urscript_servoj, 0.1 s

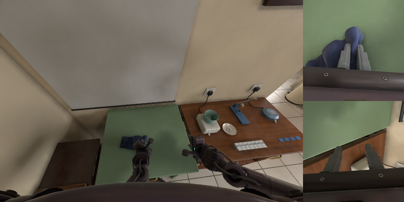R joints -15 71 -46 129 16 -45 -31, 366 -230 915, 64 7 -77, 76 9 64, 45. L joints -20 3 -39 93 41 -27 -39, 402 56 805, 70 4 -71, -43 -77 -46, 11. Torso joints 855. Base. Head 0 50. Camera 129 -2 1562, 65 0 -76, 0 -100 0
servoj([-0.2683, 1.2409, -0.8019, 2.2522, 0.2809, -0.7796, -0.5381]) # right
rq_move(151) # right
servoj([-0.3525, 0.0470, -0.6820, 1.6148, 0.7148, -0.4735, -0.6802]) # left
rq_move(228) # left
set_torso([0.855])
set_base([0.000, 0.000, 0.0000])
set_head([0.0016, 0.8685])

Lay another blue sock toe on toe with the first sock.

servoj([-0.2689, 1.2422, -0.8020, 2.2541, 0.2827, -0.7803, -0.5386]) # right
servoj([-0.3966, 0.0417, -0.6113, 1.7115, 0.6407, -0.5713, -0.5876]) # left
rq_move(251) # left
set_base([0.000, 0.000, 0.0002])
